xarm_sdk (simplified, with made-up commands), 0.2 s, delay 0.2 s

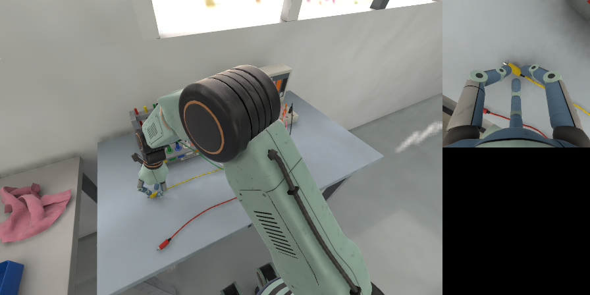R 464 259 29, -1 23 -97, 5 -97 -23, 20, tips 0 -18 147, 15 9 147, -15 8 147. Base. Camera 48 177 631, 62 -29 -73, -42 -91 0
arm.set_servo_cartesian([464.2, 259.4, 29.2, -166.7, 0.0, 3.1])
arm.set_gripper_position(117)
arm.move_thumb(0.0, -18.3, 147.0)
arm.move_index(15.1, 8.8, 146.6)
arm.move_middle(-15.5, 8.5, 146.5)
base.move(0.0, 0.0, 0.0)

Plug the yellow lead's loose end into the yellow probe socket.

arm.set_servo_cartesian([463.9, 266.6, 17.0, -166.8, -0.2, 3.0])
arm.set_gripper_position(119)
arm.move_index(15.3, 9.1, 146.7)
arm.move_middle(-15.8, 8.6, 146.6)
